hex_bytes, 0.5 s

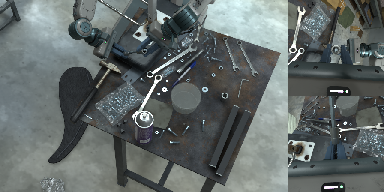R -42 1525 964, 77 62 -11, -31 22 -92, 6. L 27 1419 913, -67 72 -18, -74 -64 21, 24. Camera 1671, 2 89 46, 100 -2 0

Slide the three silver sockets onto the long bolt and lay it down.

800800800800800800FFF6E37FE9BC800800800FEB
